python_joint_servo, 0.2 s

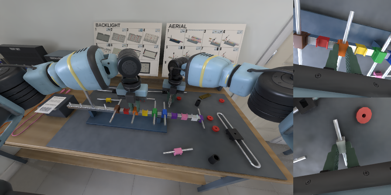R joints 128 8 -112 54 -70 78 52, 645 -90 37, 0 1 -100, -17 -98 -1, 17. L joints 123 27 -85 99 95 -95 -108, 496 89 104, 0 -2 -100, -2 -100 2, 17. Torso joints 374. Base. Camera 207 8 433, 74 7 -66, 10 -99 0
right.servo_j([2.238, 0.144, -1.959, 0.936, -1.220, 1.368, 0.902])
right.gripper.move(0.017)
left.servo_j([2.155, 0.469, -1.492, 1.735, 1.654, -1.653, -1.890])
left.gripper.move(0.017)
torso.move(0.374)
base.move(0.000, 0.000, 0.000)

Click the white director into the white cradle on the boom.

right.servo_j([2.252, 0.138, -1.951, 0.920, -1.212, 1.391, 0.892])
right.gripper.move(0.000)
left.servo_j([2.132, 0.469, -1.509, 1.736, 1.629, -1.632, -1.892])
left.gripper.move(0.000)
